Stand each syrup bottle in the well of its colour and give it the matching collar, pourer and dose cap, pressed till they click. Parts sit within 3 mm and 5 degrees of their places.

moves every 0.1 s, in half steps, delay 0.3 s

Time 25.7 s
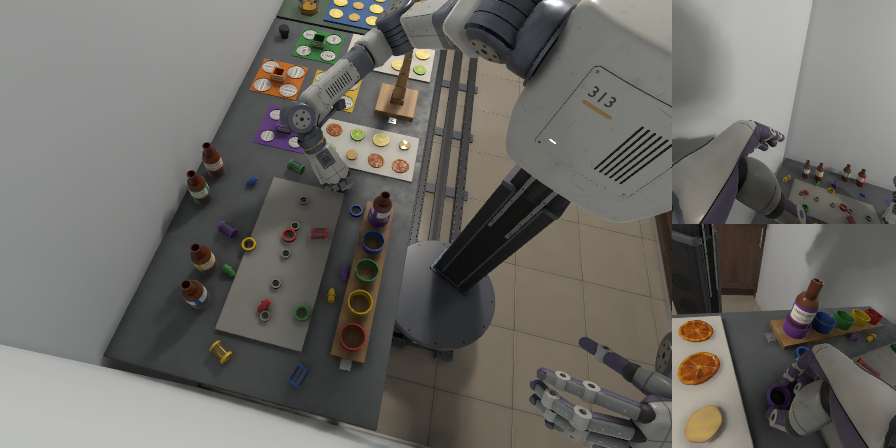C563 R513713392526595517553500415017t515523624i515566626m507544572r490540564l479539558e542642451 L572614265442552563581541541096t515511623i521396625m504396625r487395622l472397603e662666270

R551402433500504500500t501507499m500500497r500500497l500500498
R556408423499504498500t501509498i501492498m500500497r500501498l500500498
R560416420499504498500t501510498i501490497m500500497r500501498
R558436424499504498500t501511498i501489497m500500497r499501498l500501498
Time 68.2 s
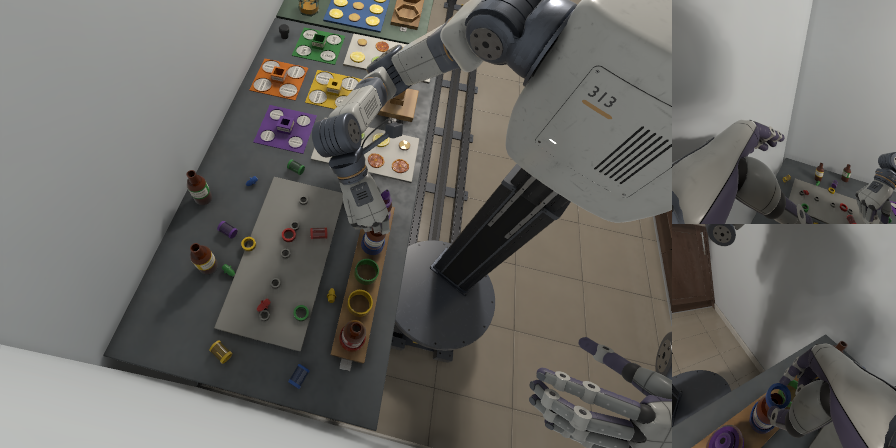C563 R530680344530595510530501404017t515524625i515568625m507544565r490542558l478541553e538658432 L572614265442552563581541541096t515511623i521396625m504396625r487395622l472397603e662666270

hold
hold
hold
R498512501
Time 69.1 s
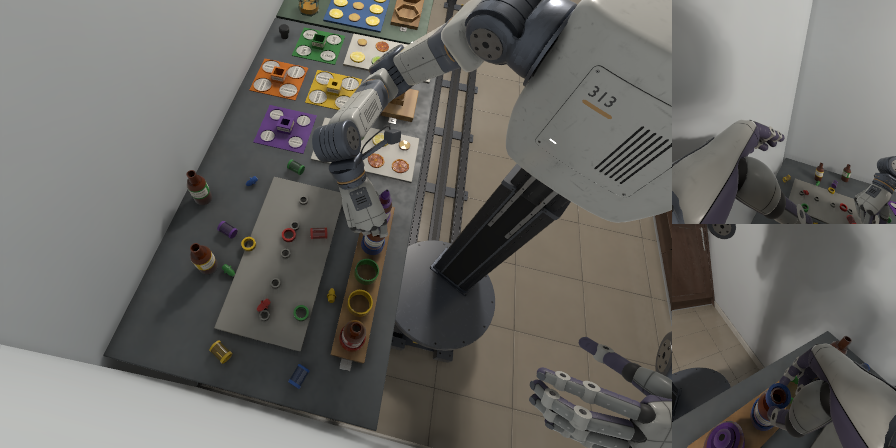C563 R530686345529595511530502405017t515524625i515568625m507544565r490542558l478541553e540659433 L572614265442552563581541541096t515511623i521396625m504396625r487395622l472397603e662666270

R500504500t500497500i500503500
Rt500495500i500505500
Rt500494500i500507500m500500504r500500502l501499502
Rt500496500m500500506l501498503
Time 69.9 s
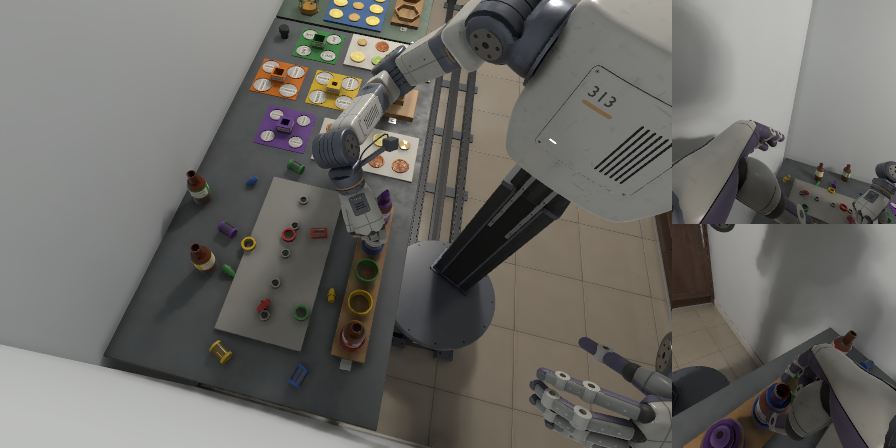C563 R530690344529595511530502405028t514517625i515575625m507544569r490542560l479540554e541659433 L572614265442552563581541541096t515511623i521396625m504396625r487395622l472397603e662666270

R482452500500498503500i500501500l500500502
R466462503500496503500
R441480505497494505500l501500502e468492490
R414498510493488511500e464490489
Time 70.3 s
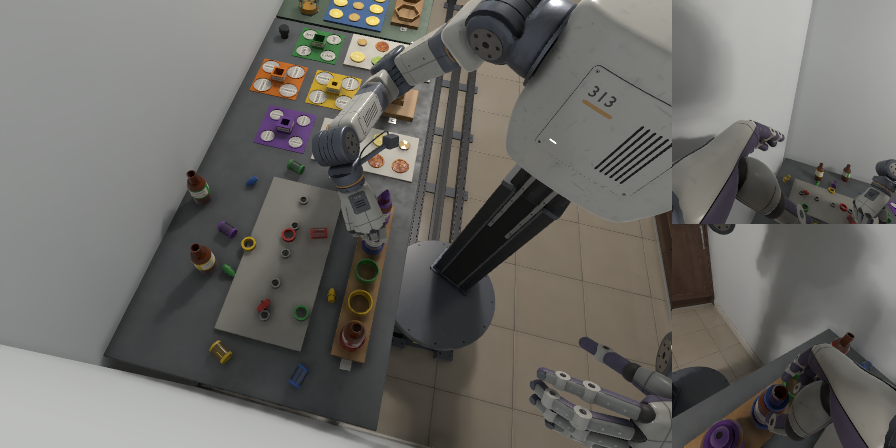C563 R530687344529595511530502405029t515517625i515576625m507544574r490540565l478540557e540659433 L572614265442552563581541541096t515511623i521396625m504396625r487395622l472397603e662666270

R395516513490484516500
R384532515490482519500
R381546515490482522500
R387556515490482522500
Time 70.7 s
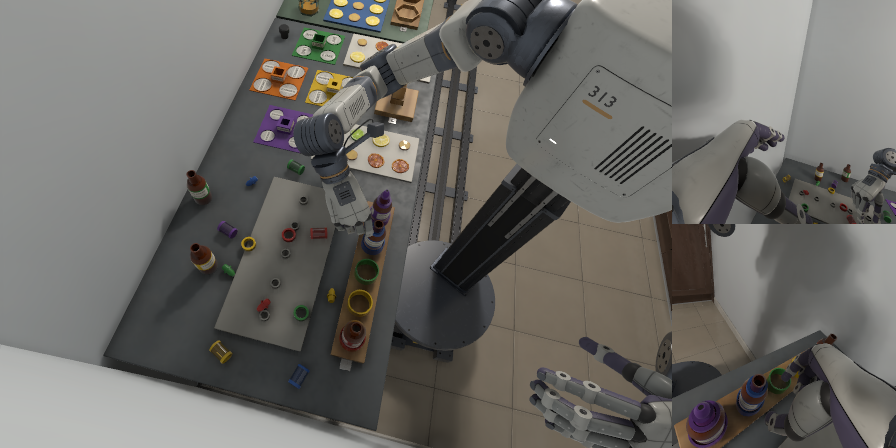C563 R518682345524597510534501406029t515517625i515577625m507544574r490540566l479540559e533656431 L572614265442552563581541541096t515511623i521396625m504396625r487395622l472397603e662666270

R397562515490482519500
R410564511490484516500
R434560509493490514500
R461552504497494508500
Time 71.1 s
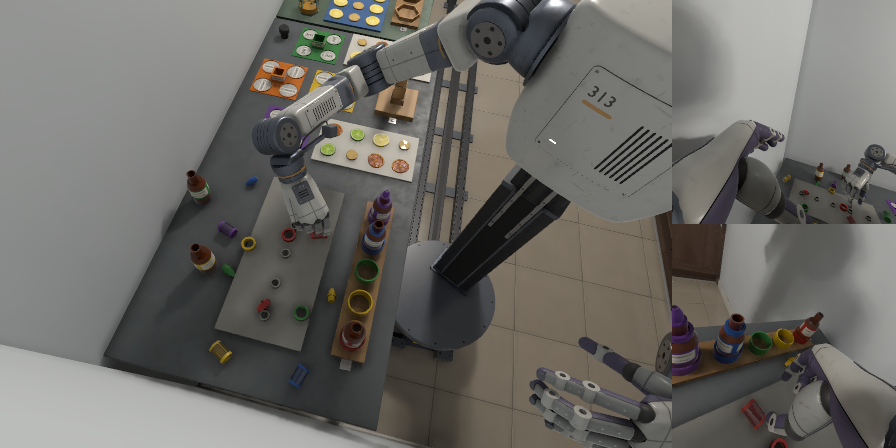C563 R494690348510599505546500411029t515517625i515577625m507544574r490540566l479540559e525654428 L572614265442552563581541541096t515511623i521396625m504396625r487395622l472397603e662666270

R483536502
hold
hold
hold
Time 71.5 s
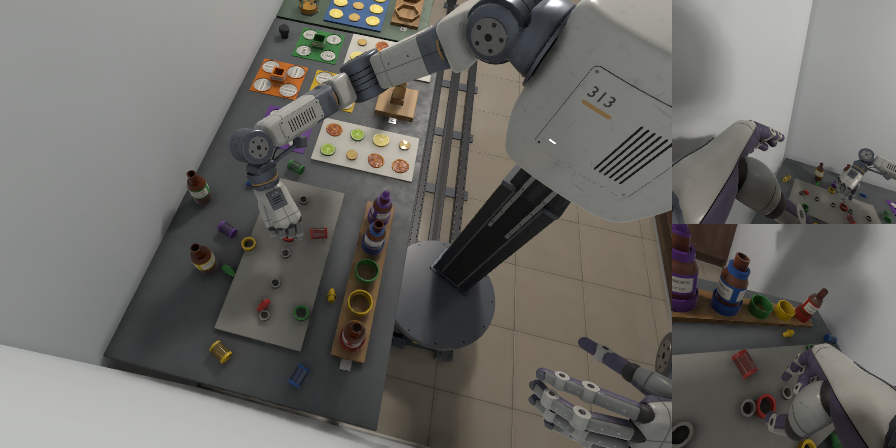C563 R480703350502600500553499415029t515517625i515577625m507544574r490540566l479540559e522654423 L572614265442552563581541541096t515511623i521396625m504396625r487395622l472397603e662666270

hold
R498518501
R500536503t500506500i500495500
R501540502
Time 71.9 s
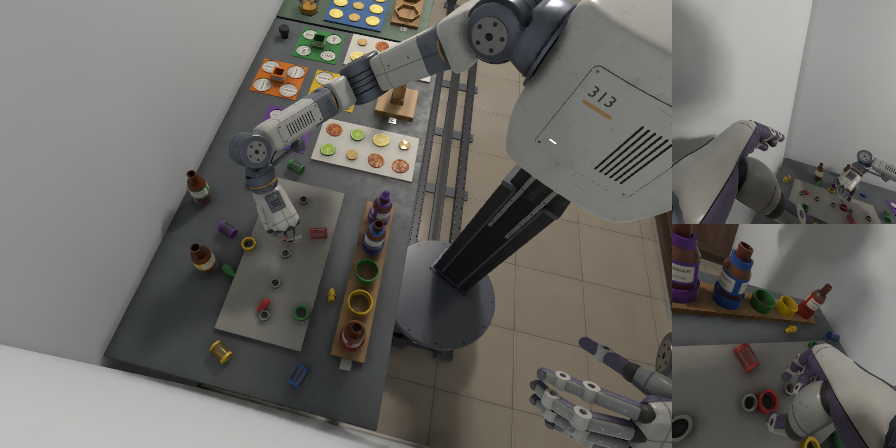C563 R479705349501600500553500415029t515517625i515577625m507544574r490540566l479540559e521655422 L572614265442552563581541541096t515511623i521396625m504396625r487395622l472397603e662666270

R500530500t500506500i500495500
R500516500t500505500i500495500
R500506500t500505500i500495500
Rt500505500i500495500
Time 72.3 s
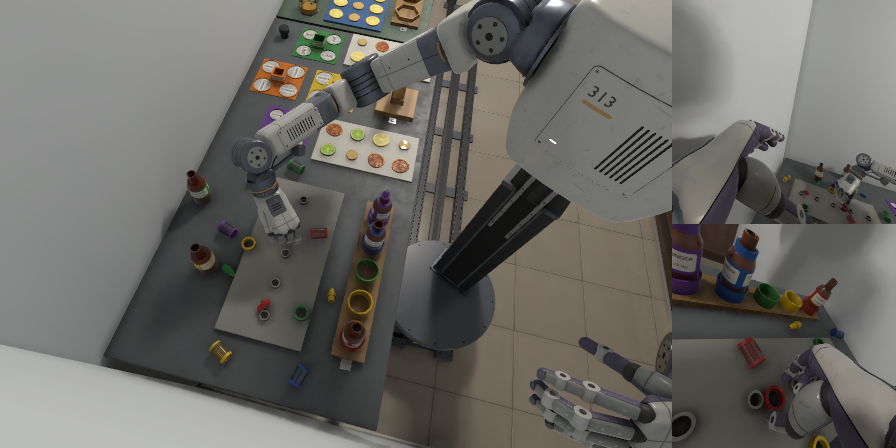C563 R479710350501600500553500415023t515521625i515574625m507544574r490540566l479540559e522656421 L572614265442552563581541541096t515511623i521396625m504396625r487395622l472397603e662666270

Rt500503499i500497499
Rt500508498i501493498m500500499r500500498l500500499
Rt501512497i502488497m500500497r500500497l500500497
Rt501513496i502488497
R502488499t501513497i502487497m500500497r500500497l501500498
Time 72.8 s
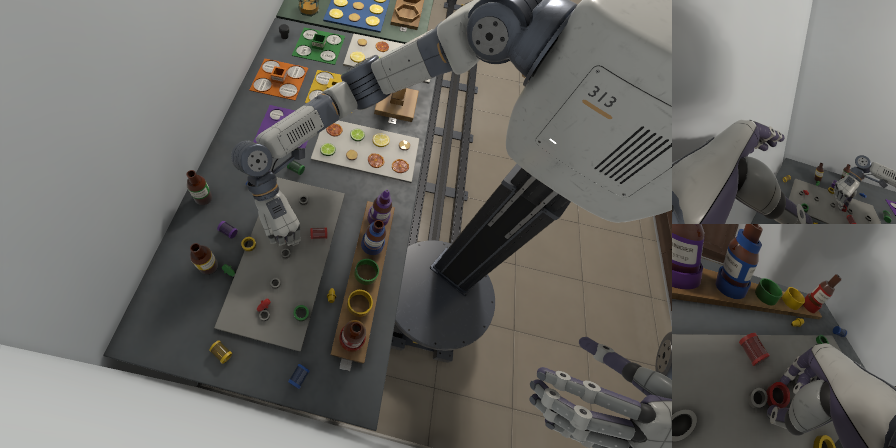C563 R479712350501600500553500415017t515525625i515570626m507544574r490540566l479540559e523656420 L572614265442552563581541541096t515511623i521396625m504396625r487395622l472397603e662666270

R505466496m500500497r500500497l501501498
R510448484501498502500i501487497m500500497l501501498
R521446466501496502500m500500497r500500497l500500498
R533446446500492500500m500500497l500500498
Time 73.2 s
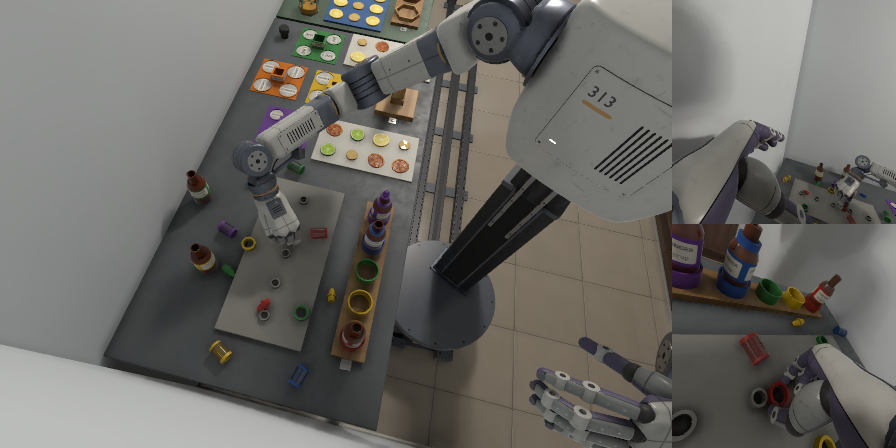C563 R479712350501600500553500415016t515526624i516569625m507544571r490540563l479540556e523656421 L572614265442552563581541541096t515511623i521396625m504396625r487395622l472397603e662666270

R544440425499486498500m500500497r500501497l500500498e486508462
R552436410500482500500e482512445
R557440404500482500500m500500497r500501498l500501498
R559444402500482500500
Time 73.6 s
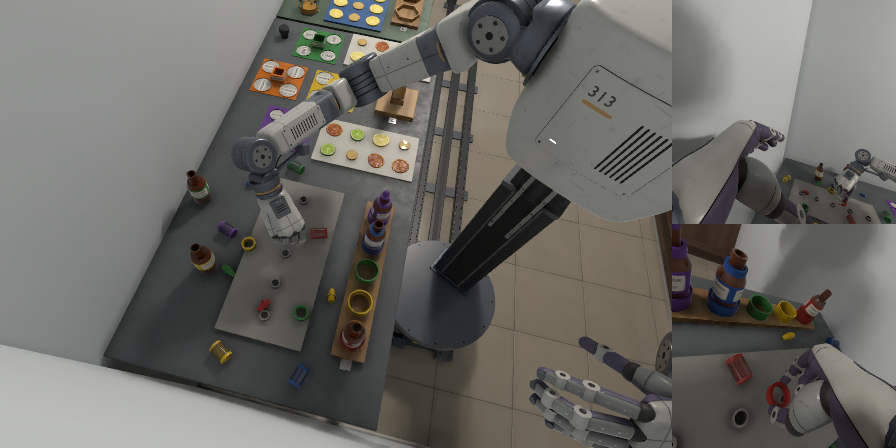C563 R483701344500600501556500417016t515526624i515569625m507544567r490540559l479540554e521655420 L572614265442552563581541541096t515511623i521396625m504396625r487395622l472397603e662666270

R560448401499480498500
R561454403500480500500m500501499r499501499
R563460398500482500500
R562466397500482500500
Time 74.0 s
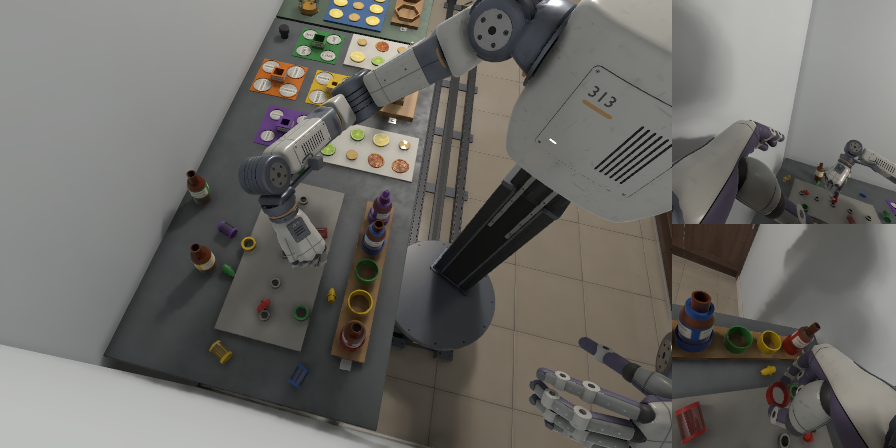C563 R494689325500600501566501425016t515526624i515569625m507544563r490541557l478541551e517657407 L572614265442552563581541541096t515511623i521396625m504396625r487395622l472397603e662666270

R562474397499482498500r500502499
R555482411499486498500e508502408
R545492430500492500500
R529502454500496500500
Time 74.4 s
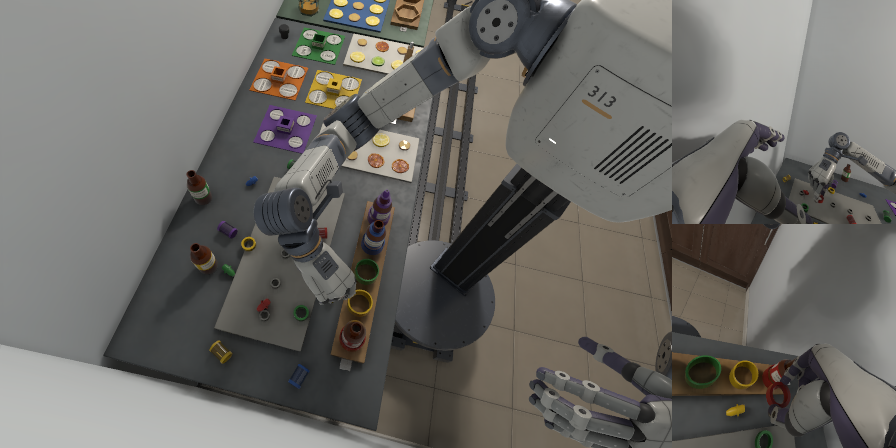C563 R507680304500600501575501434016t515526624i515569625m507545562r490542556l478541551e513658388 L572614265442552563581541541096t515511623i521396625m504396625r487395622l472397603e662666270

R515514474
R505518490
hold
hold
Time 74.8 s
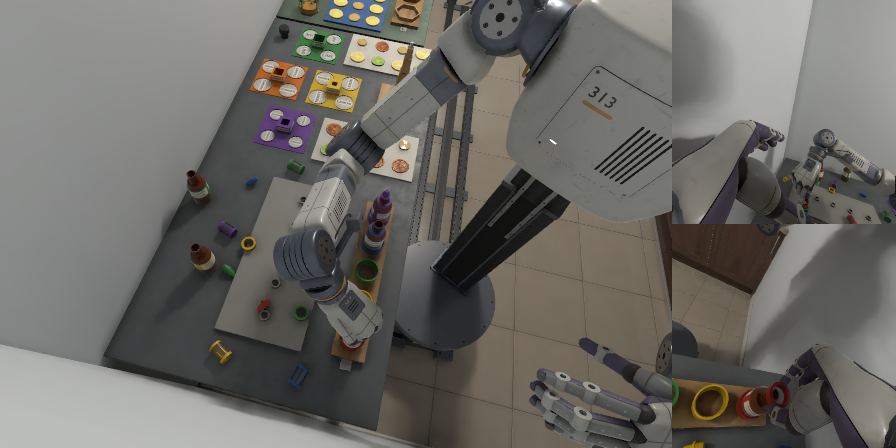C563 R517678289500600501580501440016t515526624i515569625m507545562r490543556l478541551e515658373 L572614264442552563581541541096t515511623i521396625m504396625r487395622l472397603e662666270

hold
R500506500501500502500
R500510500503500500500
R500514500
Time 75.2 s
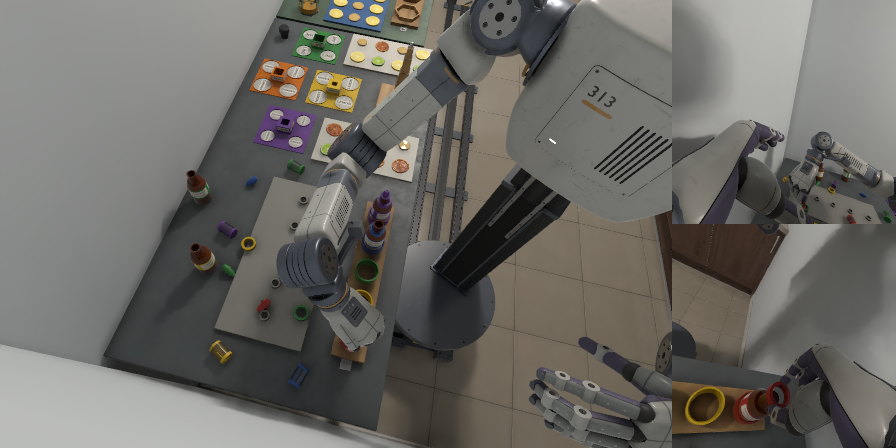C563 R517681288500600501580500440016t515526624i515569625m507545562r490543556l478541551e516658372 L572614265442552563581541541096t515511623i521396625m504396625r487395622l472397603e662666270

R499514498
R500512500
hold
hold
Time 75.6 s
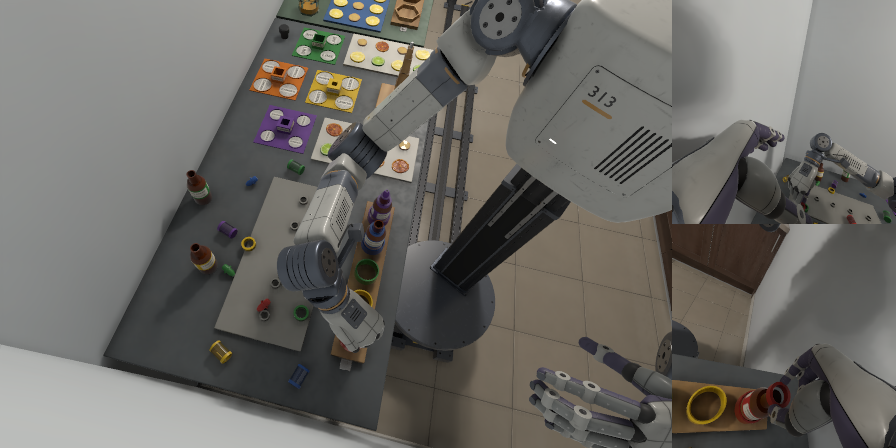C563 R517683288500600502580501440016t515526624i515569625m507545562r490543556l478541551e516658372 L572614265442552563581541541096t515511623i521396625m504396625r487395622l472397603e662666270

hold
R500512500
R500524500
R500530500
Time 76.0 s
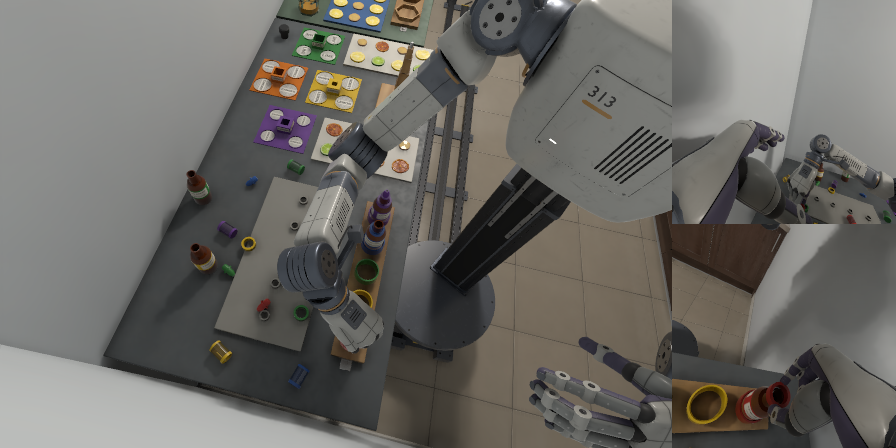C563 R517684288500600502580501440016t515526624i515569625m507545562r490543556l478541551e517659373 L572614265442552563581541541096t515511623i521396625m504396625r487395622l472397603e662666270

R499526498t500510498i501491498
R499518498t500503499i500497499
R500510500t500499500i500501500
R500504500t500497500i500503500
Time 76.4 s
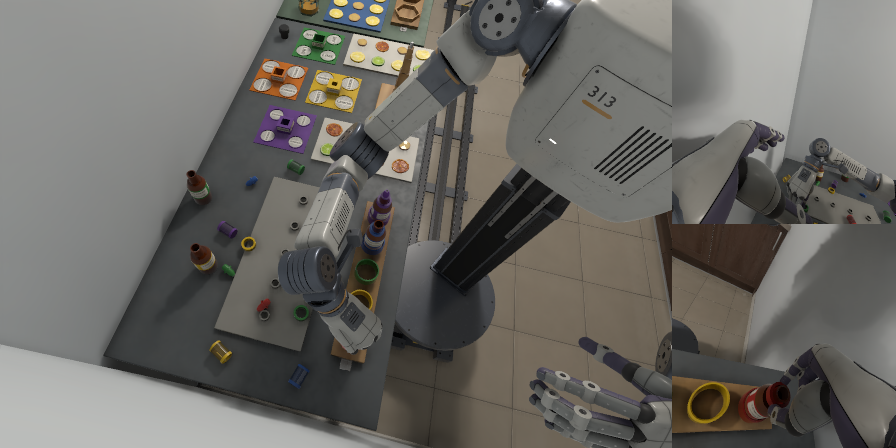C563 R517688288500600502580501440016t515526624i515569625m507545562r490543556l478541551e517660373 L572614265442552563581541541096t515511623i521396625m504396625r487395622l472397603e662666270

Rt500495500i500505500
R500502500t500493500i500507500m500499505r500498504l500500503
Ri500504500m500499506l500499503
Rt500497500m500501507r500498507l501498506
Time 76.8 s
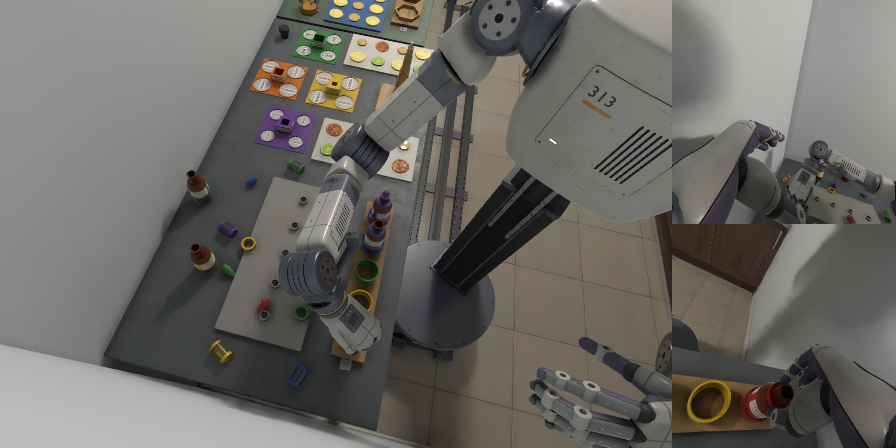C563 R517690288500600502580501440020t515523624i515571625m507545562r490543556l478541551e518660374 L572614265442552563581541541096t515511623i521396625m504396625r487395622l472397603e662666270

R498486501m499500506r500500504l500499503
R496462501m499500505r500500504l500500503
R484450506t500506500i500496500m500499504r500499504l501499503
R471460512499504498500l501499503
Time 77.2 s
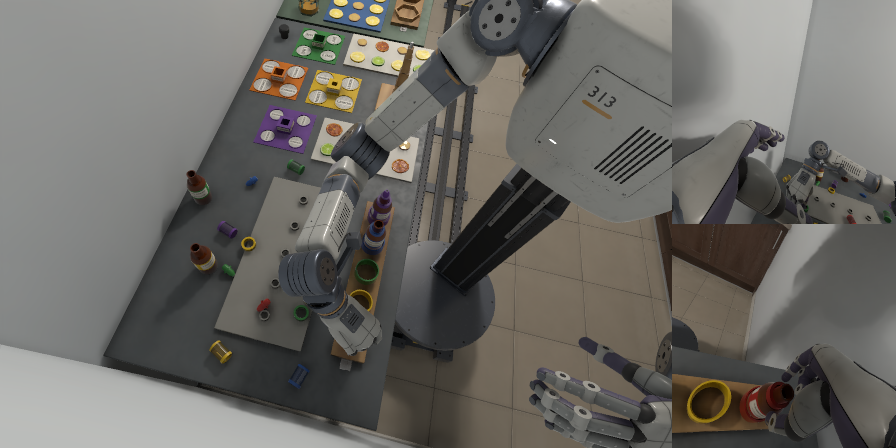C563 R517690288500600502580501440029t515517624i515576625m507545569r490541562l478540556e518660374 L572614265442552563581541541096t515511623i521396625m504396625r487395622l472397603e662666270

R444480524496508495500i500496500
R415498539493512492500t500504500i500496500
R391514548489516491500t500504500i500496500
R382530553489520491500t500500499i500499500
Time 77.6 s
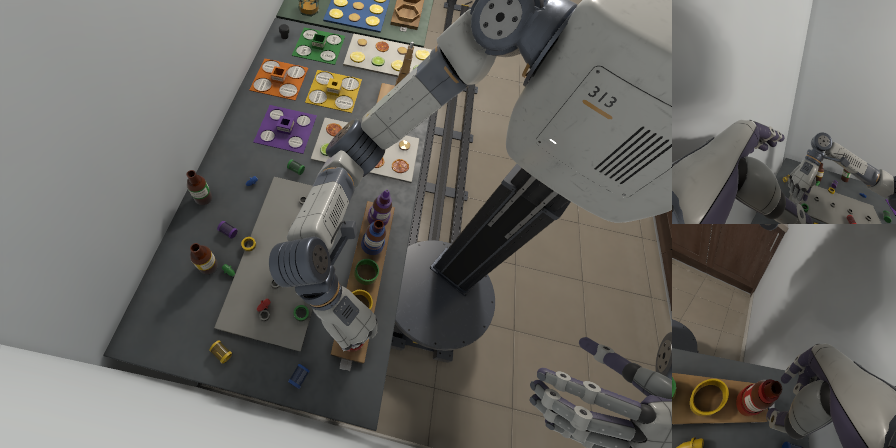C563 R513682289501600501579500439022t515522624i515573625m506543574r490540566l479539559e515658374 L572614264442552563581541541096t515511623i521396625m504396625r487395622l472397603e662666270

R382544553489520491500t500504499i501496500m500500499r500500499l500500499
R384556552488520489500t500501500i500498500m499500500r500501500l501500500
R396562544488520492500t500504500i500497500r500500499l500500499
R412562539492516494500t501508498i501492498m500500498r500500498l500501498
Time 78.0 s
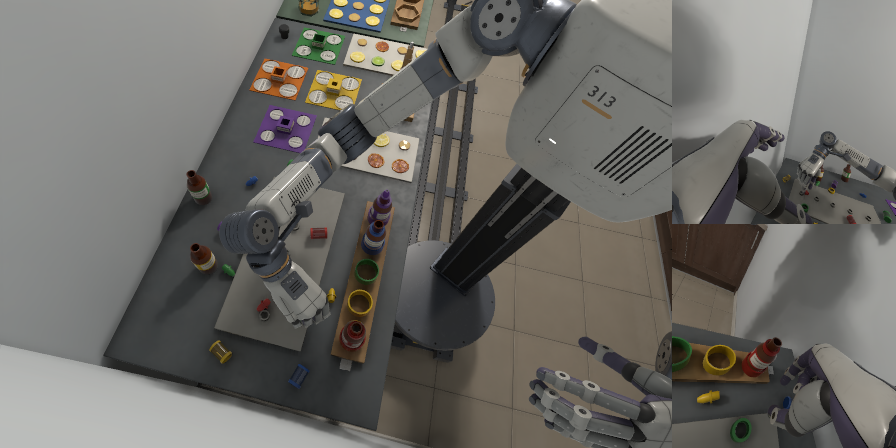C563 R492686299507600494571491430017t515525624i515570625m507543574r490540566l479539560e511655381 L572614265442552563581541541096t515511623i521396625m504396625r487395622l472397603e662666270

R437558528495512497500t500501500i500498500m500500501r500499500l500500501
R465548514496506498500t499497501i499502501r500500501l500500501
R487534503
R497516500
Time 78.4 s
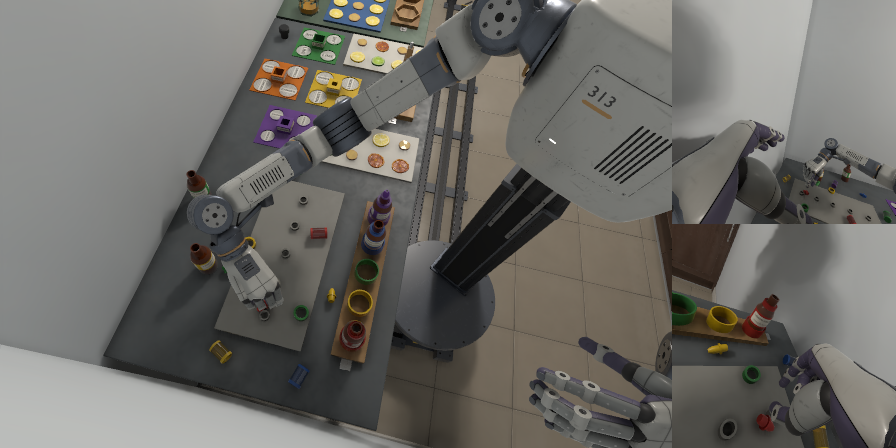C563 R471698307512598486561481423008t516531623i516564624m506543573r490540565l478539558e508653384 L572614265442552563581541541096t515511623i521396625m504396625r487395622l472397603e662666270

hold
Rt500499500
hold
R500504500
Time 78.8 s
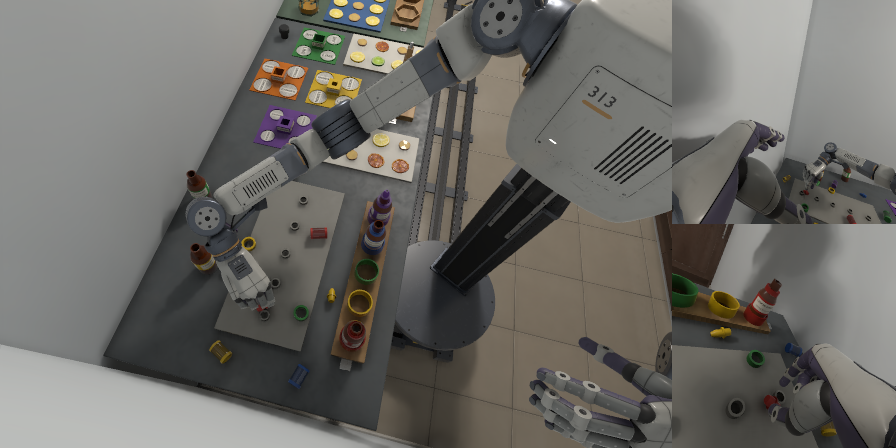C563 R469704308513598484560480422014t515526625i515568626m506543574r490540566l478539559e507652382 L572614265442552563581541541096t515511623i521396625m504396625r487395622l472397603e662666270

R500518497
R503534495t500506500i500493500
R505538493
R506530495i501493500
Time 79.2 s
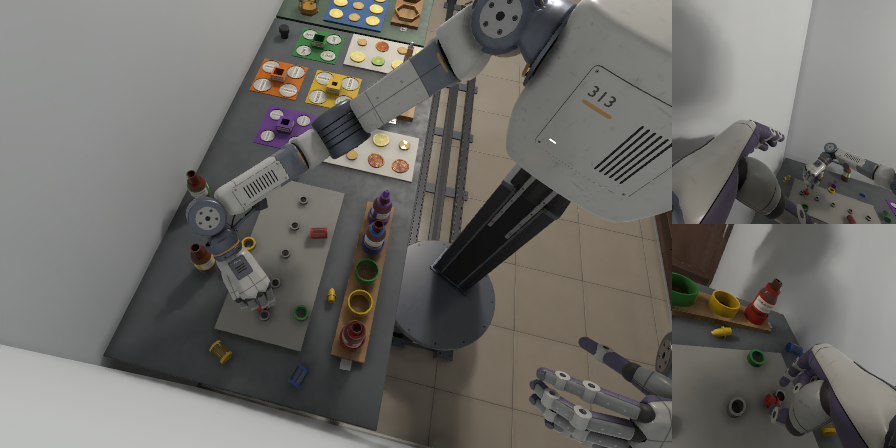C563 R469704308512598485560480422015t515526624i515568626m506543574r490540566l478539559e507652382 L572614265442552563581541541096t515511623i521396625m504396625r487395622l472397603e662666270

R503516497t500505500i501493500
Rt500504500i501493500
Rt500501500i500497499
Rt501509497i502489496m500500498r500500499l501500499
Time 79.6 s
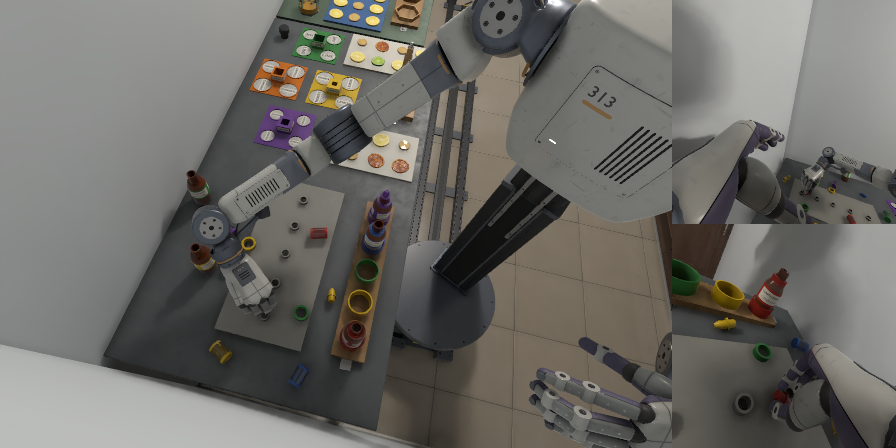C563 R470711307513598485560480422006t515532624i516561626m506543575r490540566l478539559e508653379 L572614265442552563581541541096t515511623i521396625m504396625r487395622l472397603e662666270

Rt502518493i503482492m500500497r500500497l501500497
Rt503524491i504478490m500500497
Rm500500497r500500497l501500497
R500488500500502500500i504478490m500500497r500500497l501500498
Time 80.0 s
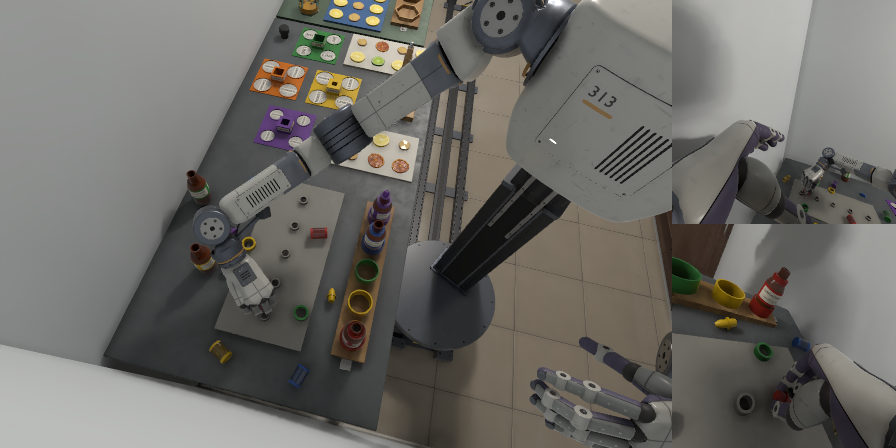C563 R470711307512598485560480422003t515532625i516558626m506543574r490540565l479539559e508653379 L572614265442552563581541541096t515511623i521396625m504396625r487395622l472397603e662666270

R503470500m500500497r500500497l500500498
R509464508500506500500t503523491m500500497r500500497l500500498
R519472516500512500500
R533486530500524500500m500500497r500501497l500501498
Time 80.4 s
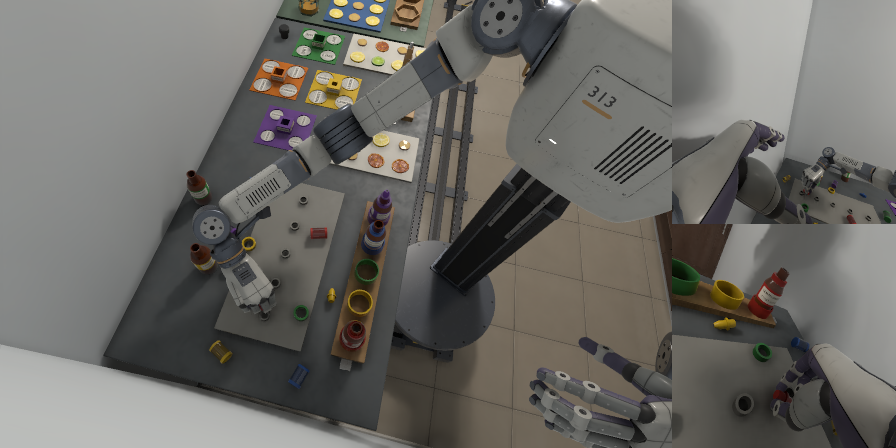C563 R469710307512598485559480422002t515533624i517557625m506544570r490540561l479539555e508653379 L572614265442552563581541541096t515511623i521396625m504396625r487395622l472397603e662666270

R552494542502538499500
R564498553502546499500m500500497l500501498e585548612
R569498556500550500500
R561500550497544500500m500501498r499501499l500501499
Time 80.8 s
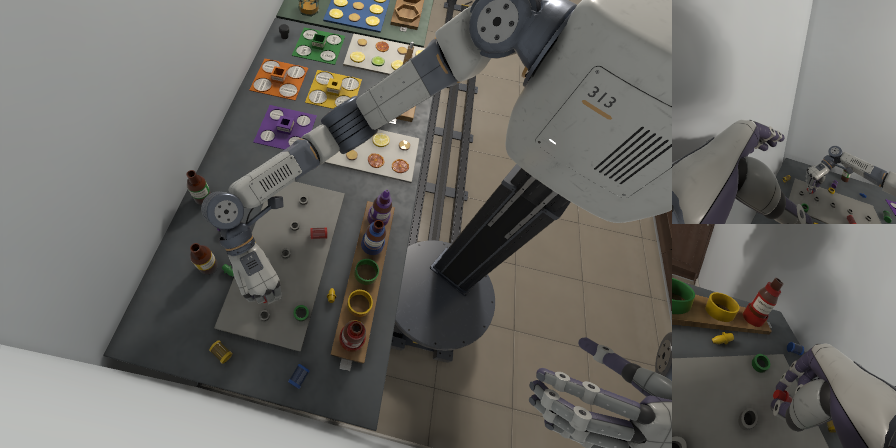C563 R474705311510598484549481415002t515534624i517557626m506544566r490540558l479540553e512657389 L572614264442552563581541541096t515511623i521396625m504396625r487395622l472397603e662666270

R549506539499534498500
R531516524499520498500
R516526510500510500500t504522491m500501499r500502499
R505530503
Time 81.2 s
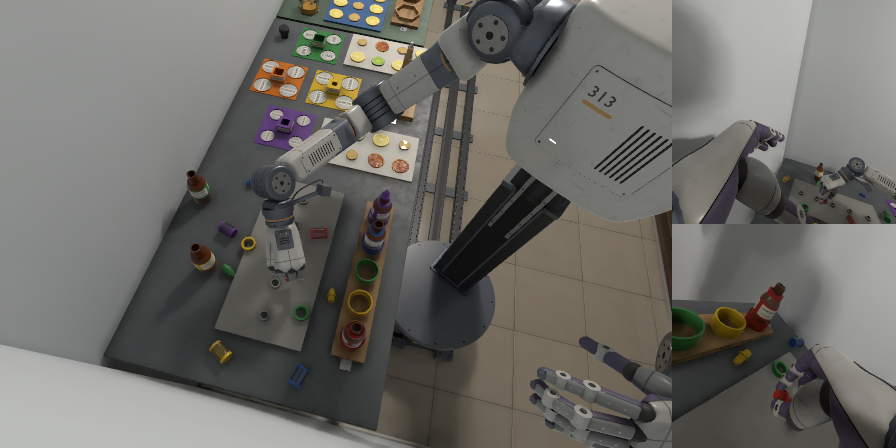C563 R487705322504598481519480404002t515534624i517557626m506544564r490541557l478541551e530665411 L572614265442552563581541541096t515511623i521396625m504396625r487395622l472397603e662666270

R501524502
R501516502t502512497i501489496
R502508499500500500500t499500500i500500501m500499500r500499500
R499504498t500498500i500502500
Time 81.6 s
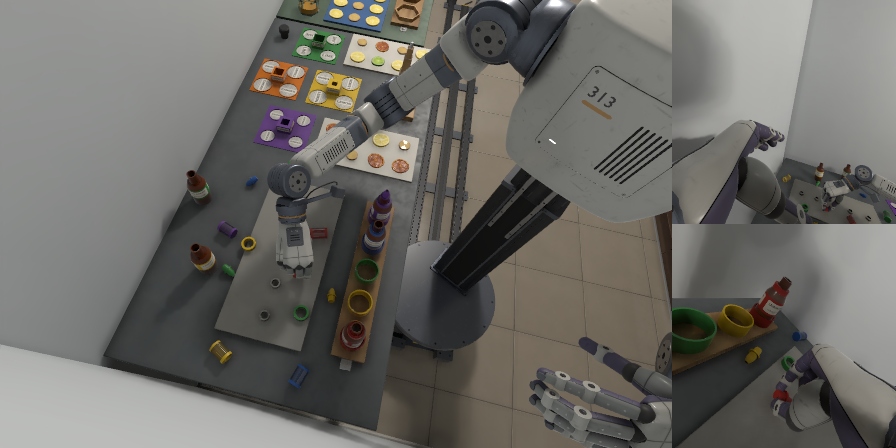C563 R490709324503598481513480403003t515533624i517557626m506545563r490543556l478541551e537666416 L572614265442552563581541541096t515511623i521396625m504396625r487395622l472397603e662666270

R499502498t500496500i500503500
Rt500492500i499509499m500500502r500499502l500499501
Rt500492500i498510499m500500504r500497503l500499504
Rt500497500i498506499m500498507r500499506l500499503
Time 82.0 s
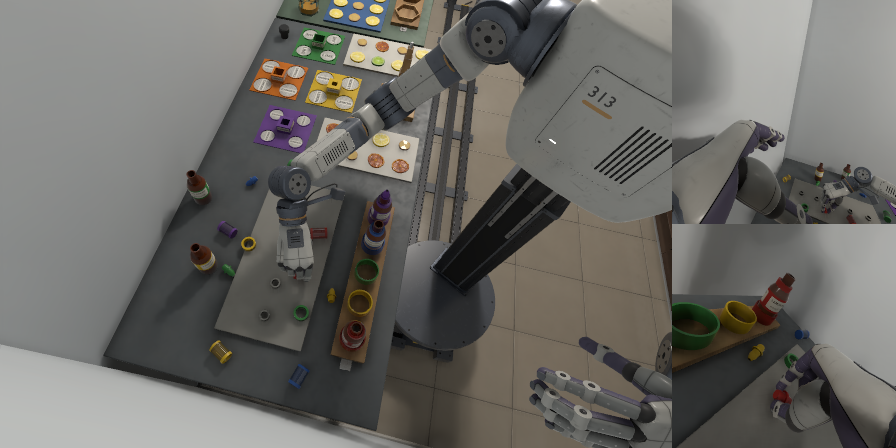C563 R490711325503598481513480403006t515531624i517559626m506545563r490542556l478541551e538667416 L572614265442552563581541541096t515511623i521396625m504396625r487395622l472397603e662666270

Rm500498508l501499506
Rm500500506r500500503l501499504
Rr500500502l501499504
Rm500501502r500500502l500500502
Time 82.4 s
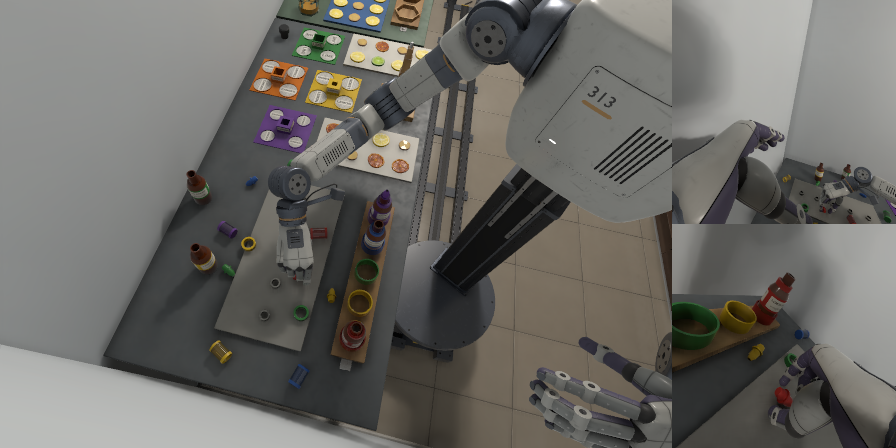C563 R490711324503598481513480403016t515525624i515568625m506543568r490540561l478540555e538667415 L572614265442552563581541541096t515511623i521396625m504396625r487395622l472397603e662666270

Rm500500502r500500502
R500498500r500500502
R497484503506500495500
R494468502511502488500r500500501
R485466495519502479500
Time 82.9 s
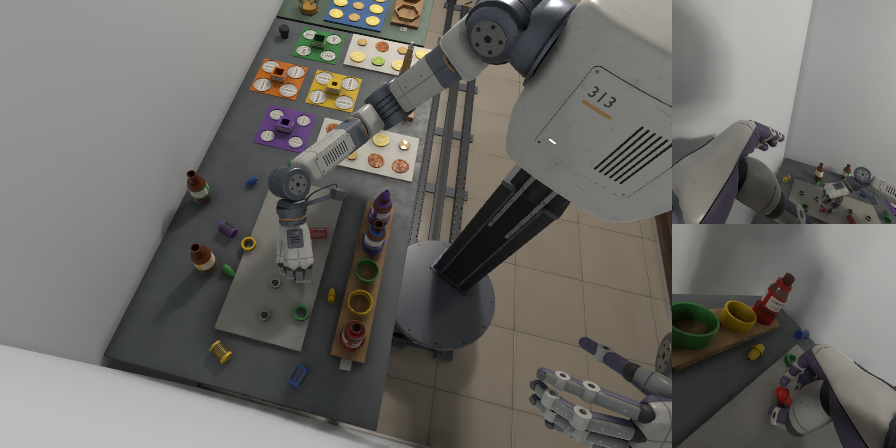C563 R490711324503598481513480403016t515525624i515568625m506543574r490540565l478539559e538667415 L572614265442552563581541541096t515511623i521396625m504396625r487395622l472397603e662666270

R478478487526502472500
R474488482526502472500
R477496483520500477500
R487498490512500487500
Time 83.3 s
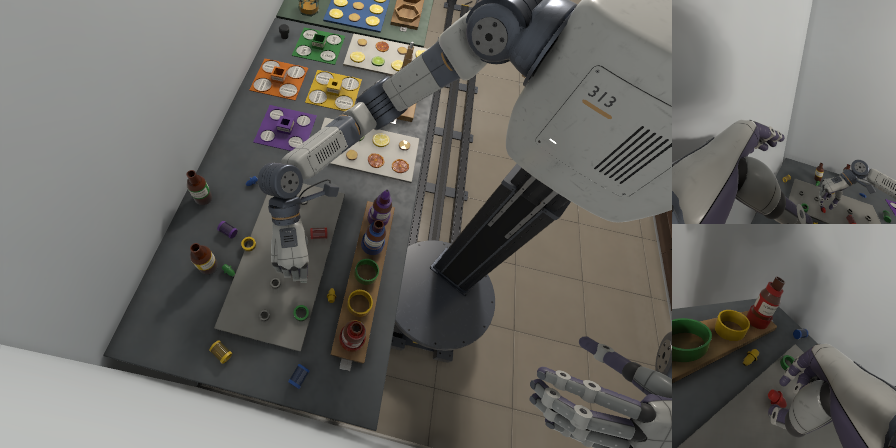C563 R488706324513599490510489401016t515526624i515568625m506543574r490540566l478539560e532665414 L572614265442552563581541541096t515511623i521396625m504396625r487395622l472397603e662666270

hold
hold
hold
hold
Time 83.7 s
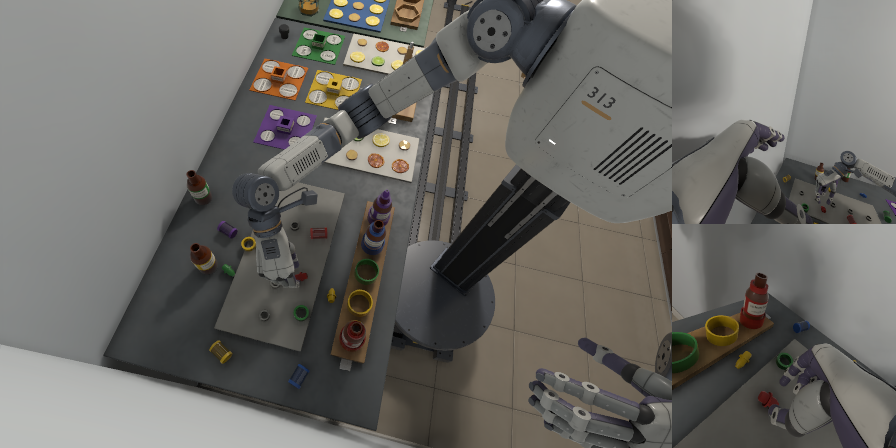C563 R485705322526596503508500400015t515526624i515568625m506543574r490540566l478539560e522662404 L572615264442552563581541541096t515511623i521396625m504396625r487395622l472397603e662666270

R502520499498498501500
R502536499t500504500i499497500
R504540499500498500500
R503530500t500504500i500496500
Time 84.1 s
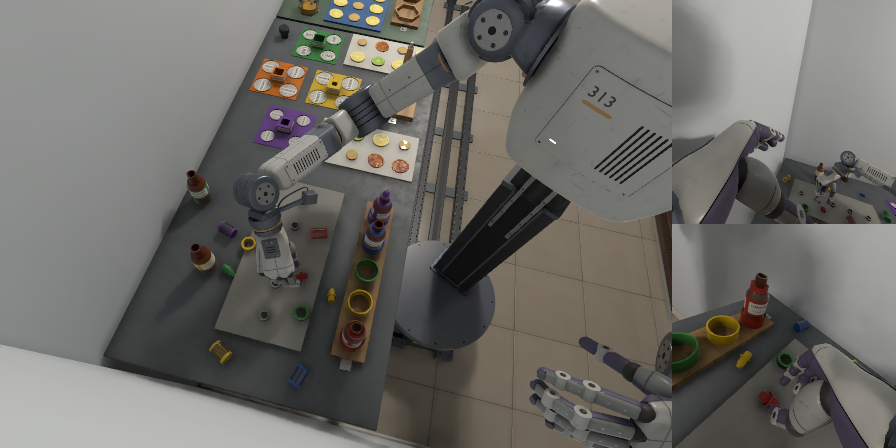C563 R485705322526597503508500400015t515526624i515568625m506543574r490540566l478539560e522662404 L572614265442552563581541541096t515511623i521396625m504396625r487395622l472397603e662666270

R503518500t500504500i500496500
Ri500496500
Rt500503500i500496500
Rt500504500i501496500
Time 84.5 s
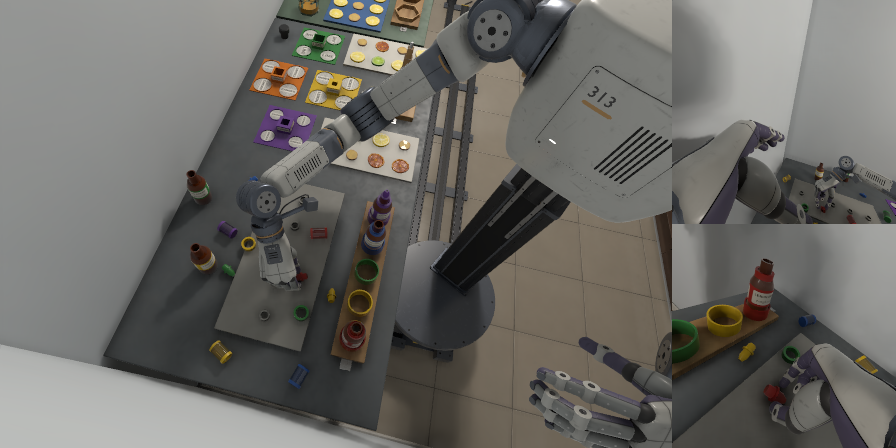C563 R486712322526597503510500400010t515530624i515565625m506543574r490540566l478539560e523663403 L572614265442552563581541541096t515511623i521396625m504396625r487395622l472397603e662666270

Rt500504500i501496500
Rt500504500i501495500
Rt500504499i500496499
Rt501513496i502488496m500500497r500501498l500500498
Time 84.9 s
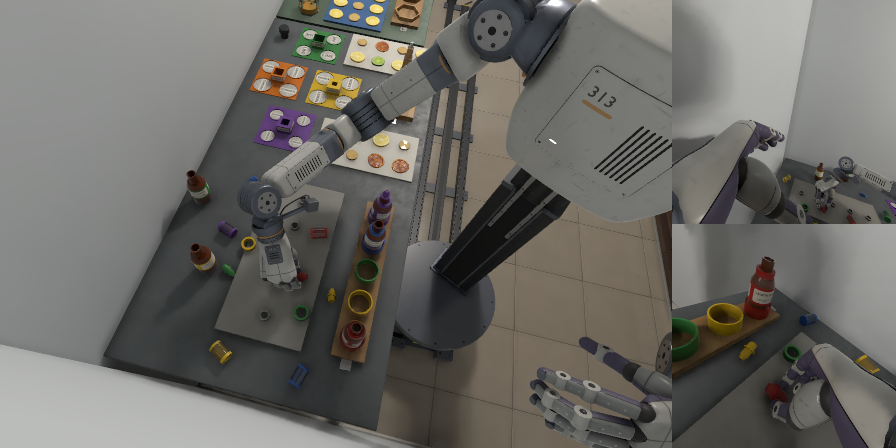C563 R486712322526597503510500400005t515532624i516561625m506543574r490540566l478539560e523663403 L572614265442552563581541541096t515511623i521396625m504396625r487395622l472397603e662666270

Rt502521492i503481492r500500497l501500497e483484514
Rt502522491i503480491m500500497r500500497e468470525
Rt502523491i503478491m500500497r500500497l501501497e464464528
R500496500i504478491m500500497r500500497e467468526
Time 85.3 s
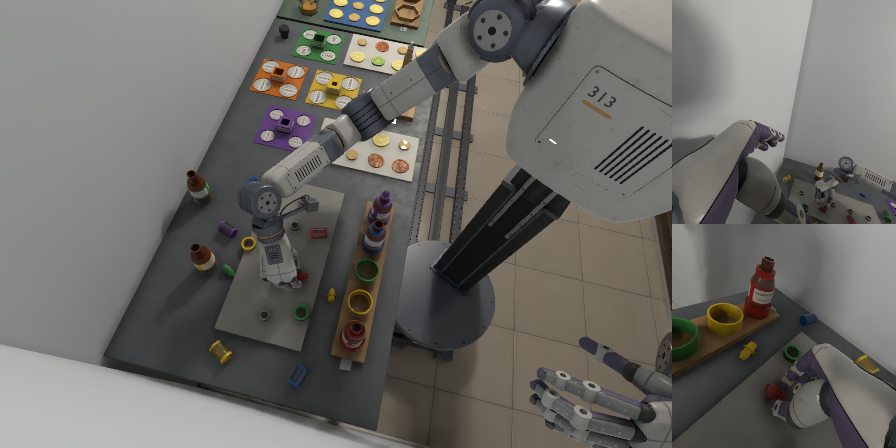C563 R486712322526597503510500400002t515534624i516559625m506543573r490541565l478539558e523663403 L572614265442552563581541541096t515511623i521396625m504396625r487395622l472397603e662666270

R503470497498500504500t502518493i501481492m500500497r500500497l500500498e475474526
R508442493498498513500t507509497i491489495m500500497r500500497l500500498
R520430486495498531500t512506499i494490496m500500497l500500498
R531432478491496548500i497491496m500500497r500501497l500501498
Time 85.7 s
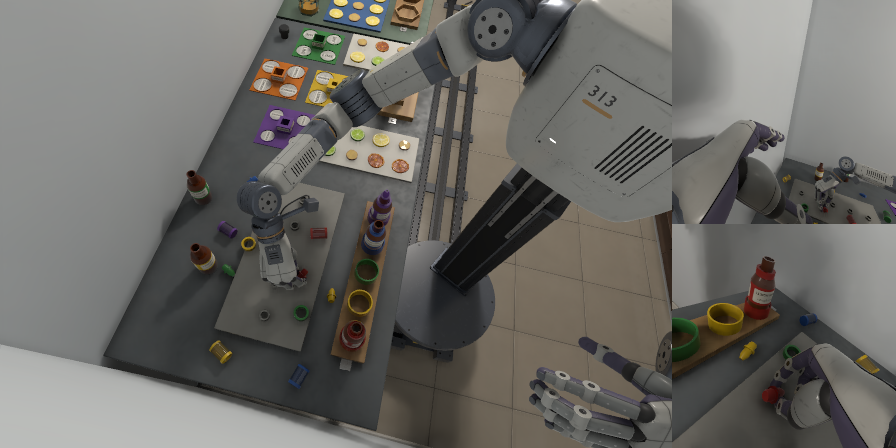C563 R486712322525597503510500400000t509539622i526556625m506544569r490540561l479540555e517657408 L572614265442552563581541541096t515511623i521396625m504396625r487395622l472397603e663666270

R539434475488496560500t508514496i500489496m500500497l500501498
R539438475487496564500t503517494i501488495
R539444472486494567500t501519494i503485495m500501498r499501499l500501499e537516521
R541446468488494569500t500520493i503483493
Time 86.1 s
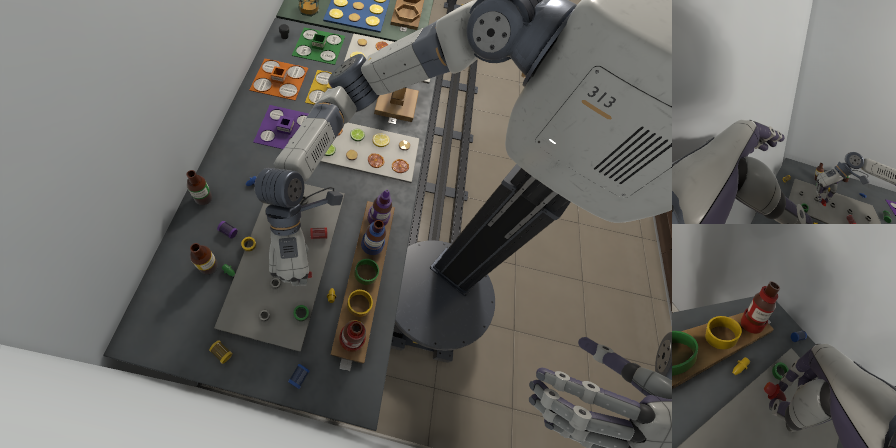C563 R489698319500600498512498401003t518533625i516558625m506544565r490541558l479541552e516653416 L572614265442552563581541541096t515511623i521396625m504396625r487395622l472397603e662666270

R542450466488496569500t500521492i504480492m500501499r499502499
R545454464486496567500t500521492i504477491
R546460461486494567500i503477490
R544466459488494569500
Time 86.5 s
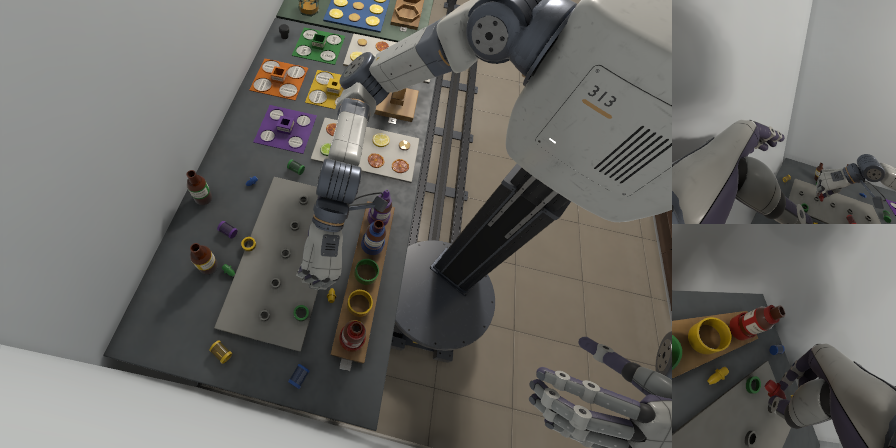C563 R496686312456589488517495402002t519536624i516559625m506545563r490542556l478542551e522656421 L572614265442552563581541541096t515511623i521396625m504396625r487395622l472397603e663666270

R546472458486496570500
R546478455486496570500
R548488454486496567500
R548496454488496563500
